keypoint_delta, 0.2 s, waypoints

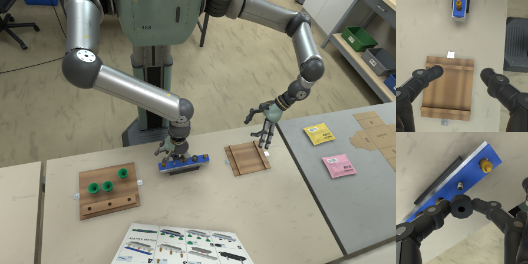R 34 849 403, 1 100 0, -92 1 39, 22, tips 0 -22 144, 23 77 145, 0 18 146, -23 78 145. L 338 738 507, -50 85 -20, -29 5 96, 46, tips 0 32 145, 23 -103 129, 0 -31 147, -23 -102 129. Base. Camera 972, 13 84 53, 99 -15 0

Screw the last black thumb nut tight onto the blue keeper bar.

R497508491488501506513501495t500512496i500500500m500482493r500500500 L500500499498500506500500497t500501500i500501500m500499500r500500500 B500500500
